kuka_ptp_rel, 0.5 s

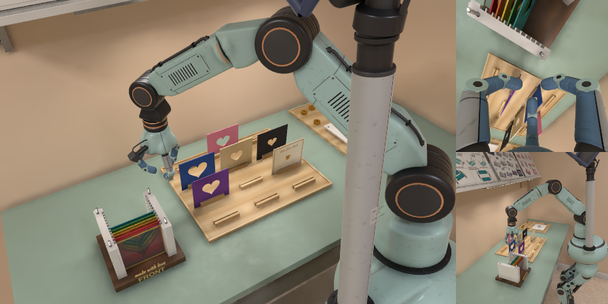R joints -39 37 79 -5 57 41, 445 367 180, -1 2 -100, 100 -1 -1, 34, tips 0 -25 133, 21 12 133, -21 13 132. Torso joints 273. Base. Camera -340 584 876, 69 -37 -62, -49 -87 -4

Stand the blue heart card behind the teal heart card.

PTP_REL {A1 11.25, A2 0.62, A3 2.46, A4 1.04, A5 -3.94, A6 -12.07}
GRIP(34.0)
